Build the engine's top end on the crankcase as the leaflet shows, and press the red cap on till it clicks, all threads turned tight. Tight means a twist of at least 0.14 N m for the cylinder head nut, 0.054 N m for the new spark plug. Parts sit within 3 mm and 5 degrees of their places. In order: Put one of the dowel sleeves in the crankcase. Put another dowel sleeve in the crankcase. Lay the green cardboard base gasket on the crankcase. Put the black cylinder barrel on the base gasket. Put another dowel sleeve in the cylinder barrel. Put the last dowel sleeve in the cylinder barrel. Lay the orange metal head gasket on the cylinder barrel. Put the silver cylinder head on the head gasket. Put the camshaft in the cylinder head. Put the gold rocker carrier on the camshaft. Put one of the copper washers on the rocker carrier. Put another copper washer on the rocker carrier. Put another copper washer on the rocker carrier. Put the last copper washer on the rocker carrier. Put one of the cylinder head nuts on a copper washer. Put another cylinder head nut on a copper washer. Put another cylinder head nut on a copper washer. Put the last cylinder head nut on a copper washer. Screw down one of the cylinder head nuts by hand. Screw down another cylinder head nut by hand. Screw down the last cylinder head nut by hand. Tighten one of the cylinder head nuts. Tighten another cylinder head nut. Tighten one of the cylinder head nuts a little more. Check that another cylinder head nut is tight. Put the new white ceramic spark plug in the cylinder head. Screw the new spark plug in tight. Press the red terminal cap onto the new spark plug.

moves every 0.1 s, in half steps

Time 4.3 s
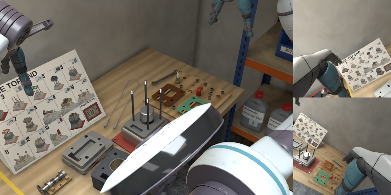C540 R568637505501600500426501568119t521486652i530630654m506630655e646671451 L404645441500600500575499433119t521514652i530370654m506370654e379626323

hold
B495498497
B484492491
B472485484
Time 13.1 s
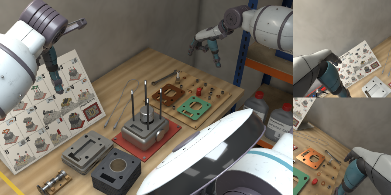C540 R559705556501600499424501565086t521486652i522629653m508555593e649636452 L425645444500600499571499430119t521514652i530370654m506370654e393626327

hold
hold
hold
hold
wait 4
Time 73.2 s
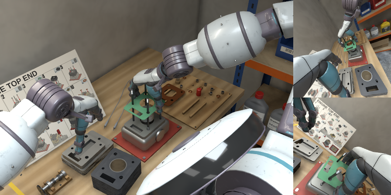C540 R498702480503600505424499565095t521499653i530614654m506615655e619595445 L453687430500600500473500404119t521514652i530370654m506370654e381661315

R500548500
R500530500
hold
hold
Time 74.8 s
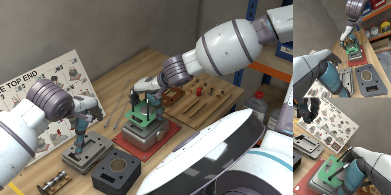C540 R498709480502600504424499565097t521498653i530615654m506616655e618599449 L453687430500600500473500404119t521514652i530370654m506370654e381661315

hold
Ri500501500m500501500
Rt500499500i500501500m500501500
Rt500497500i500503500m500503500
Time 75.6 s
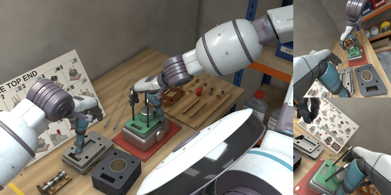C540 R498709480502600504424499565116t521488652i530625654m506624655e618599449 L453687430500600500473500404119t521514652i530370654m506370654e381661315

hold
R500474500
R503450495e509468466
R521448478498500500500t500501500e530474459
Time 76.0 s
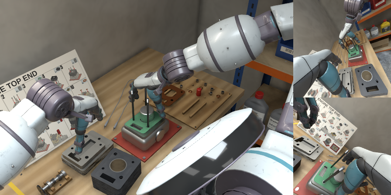C540 R499704480502600505424499565117t522488652i530625654m506624655e619597446 L453687431500600500473500404119t521514652i530370654m506370654e381661315

R540468461496500501500t500503501e554496461
R555488454496500503500t500503501e569514464
R559498454494500503500e573520464
R556502458494494501500
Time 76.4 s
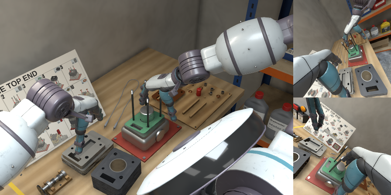C540 R510700470500600501424499565114t522491653i530625654m506624655e632598439 L453687430500600500473500404119t521514652i530370654m506370654e381661315

R551504463494484501500
R546504472496474501500
R543506479496466501500
R537508488496464501500
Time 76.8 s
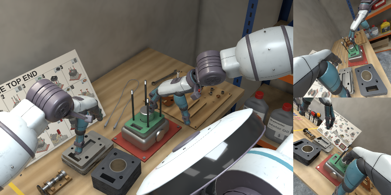C540 R519701464499600499412499548114t522491653i530625654m506624655e648608434 L453687430500600500473500404119t521514652i530370654m506370654e381661315

R527512493496462501500e552576508
R516516501496462501500e536582524
R505518507496462499500
R500520510496464499500
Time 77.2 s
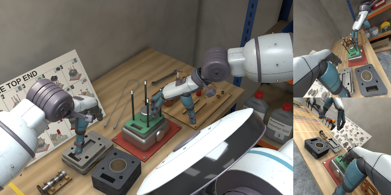C540 R522704464499600496403500523114t522491653i530625654m506624655e657625438 L453687430500600500473500404119t521514652i530370654m506370654e381661315

R496522511496464501500
R495522509496468501500
R495526507498474498500
R494530503
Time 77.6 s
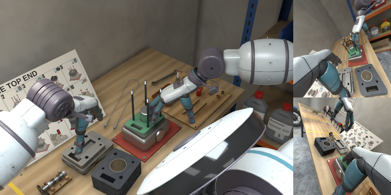C540 R521709465500600493400500502114t522491653i530625654m506624655e657642447 L453687430500600500473500404119t521514652i530370654m506370654e381661315

R494530501500496500500
hold
R500506500500500500500
R500500500
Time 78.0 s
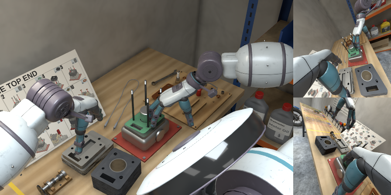C540 R520712465500600493400500501114t522491653i530625654m506624655e656645449 L453687430500600500473500404119t521514652i530370654m506370654e381661315

hold
hold
R500504500
R500508500
R500510500
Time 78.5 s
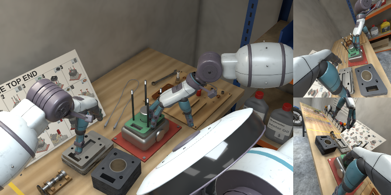C540 R520713465500600493400500501114t522491653i530625654m506624655e656645449 L453687430500600500473500404119t521514652i530370654m506370654e381661315

R500510500
R500510500
R500508500
R500506500
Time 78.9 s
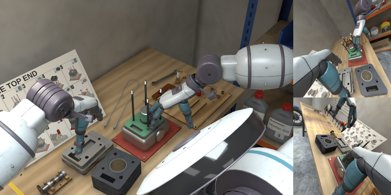C540 R520715465500600493400500501114t522491653i530625654m506624655e656646449 L453687430500600500473500404119t521514652i530370654m506370654e381661315

hold
hold
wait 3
R498502500
R498502498
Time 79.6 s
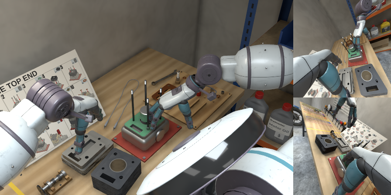C540 R520716465500600493400500501114t522491653i530625654m506624655e656646449 L453687430500600500473500404119t521514652i530370654m506370654e381661315

R499502496
R501500496
R504502497
R506502499
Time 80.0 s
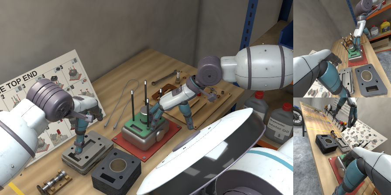C540 R520716464500600493400500502114t522491653i530625654m505624655e656645449 L453687430500600500473500404119t521514652i530370654m506370654e381661315

R504502501
R503500504
R501500506
R499500506
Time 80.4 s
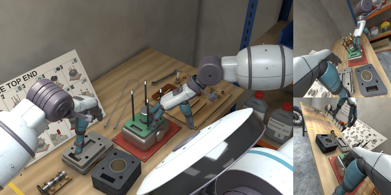C540 R521716465500600493400500502114t522491653i530625654m506624655e656645448 L453687430500600500473500404119t521514652i530370654m506370654e381661315

R496502503
R496502499
hold
R499500496
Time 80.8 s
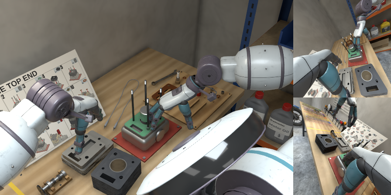C540 R520716465500600493400500501114t522491653i530625654m506624655e656646449 L453687430500600500473500404119t521514652i530370654m506370654e381661315

R502502498
R502504500
R500506500
R498506500
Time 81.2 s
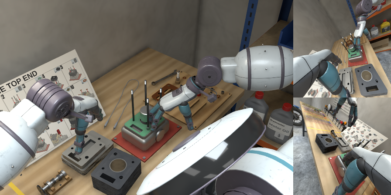C540 R520717465500600493400500501114t522491653i530625654m506624655e656646449 L453687430500600500473500404119t521514652i530370654m506370654e381661315

R500504500
Rm500501500
hold
Rm500501500
hold
Lt500501500i500498499
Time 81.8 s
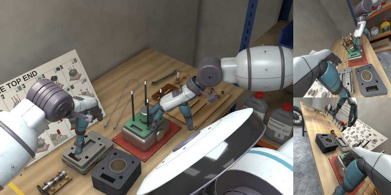C540 R520717465499600493400499501114t522491653i530625654m506624654e656645449 L453687430500600500473500404119t521514652i530370654m506370654e381661315

Lt500509496i500489495m500494497
Lt498518491i500480488m500486491
Lt504527482i500476482m500475483
Rm500502500 Lt501522483i500479483m500475481
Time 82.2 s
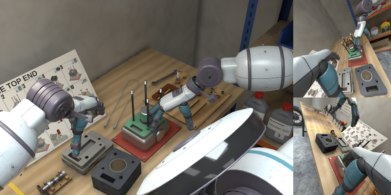C540 R520717465499600493400499502114t522491653i530625654m506624654e656645449 L453687430500600500473500404119t523534641i530349640m506351642e381661315

Lt497513488i500491491m500485487
Lt497507492i500495494m500493493
Lt499502496m500498497
hold
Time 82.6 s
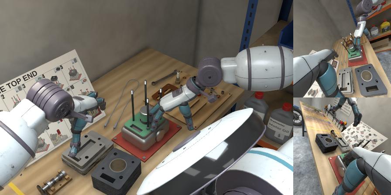C540 R520717465499600493400499502114t522491653i530625654m506625654e656645449 L453687430500600500473500404119t521544630i530341631m506340632e381661315

hold
R502488500 L508520501500506500500t500496503i500504504m500504504
R506472499 L516542501500512500500t500493507i500508508m500508508
R522448498m501500500 L526564500498516500500t500490510m500510510
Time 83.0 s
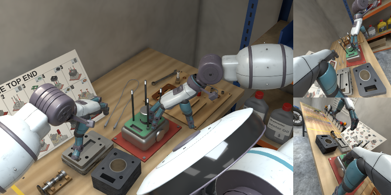C540 R521715465500600493400500501115t522491653i530625654m506626654e657644448 L454691430500600500469500405119t521541633i530344635m506343635e381664315

R540428495m500499500 L530574499498520500500t501496504i500505505m500505505
R550410498e532446436 L534580498498522500500t500496503i500504503m500504503e501544516
R549400504500498500500e529462442 L534578498500522500500t500499501i500503501m500501500e502542514
R534394519500496500500e517484469 L529564501500518500500t500493504i500506503m500504501e502534512
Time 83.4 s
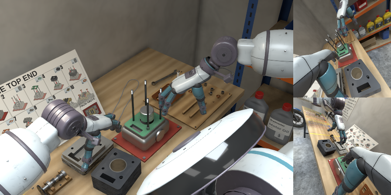C540 R531695465499600494400499501114t522491653i530625654m506625654e663635436 L462709430499600499454499411119t521534640i530351640m506350641e381673319

R517392532500494500500e502500498 L519548503500514500500t500500501i500501501m500501501
R513404555502494498500 L509526503t500500501m500501500
R515420577502494498500 Lt500496502i500503501m500503501
R520450596502494500500 Lt500500499i500499499m500499500
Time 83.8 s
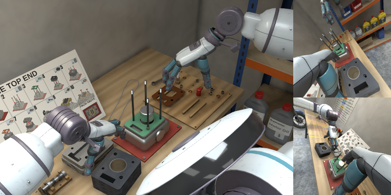C540 R534676478500600495400500496114t522491653i530625654m506625654e662636438 L464714430499600499450499413119t521531642i530354642m506353642e381676320

R524474608502494500500e475532545 Li500499499m500499500
R527498615502494500500e473532545 Li500497499
R525510615502492500500e471532545
R523526614504492499500e470526541 L500500500
